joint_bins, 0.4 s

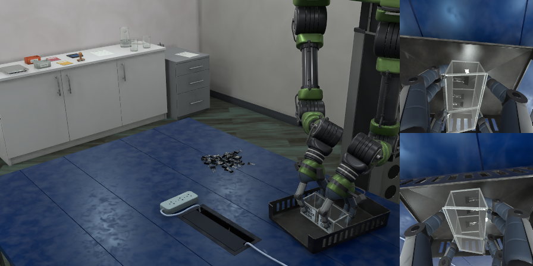R joints -60 25 81 -29 -76 -118, 415 292 36, 0 20 -98, -100 -4 -1, 52, tips 0 -34 145, 12 35 146, -12 35 146. L joints 34 -9 125 22 -80 151, 411 392 36, 4 -1 -100, 100 4 3, 52, tips 0 33 145, 12 -37 146, -12 -36 147. Torso joints 446. Camera 1260 1281 817, -39 -84 -39, -91 42 -2

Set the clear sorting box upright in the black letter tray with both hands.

127 128 131 126 125 127 115 128 115 130 128 139 129 128 139 129 128 130 130 128 124 129 115 128 140 130 128 117 129 128 116 130 128
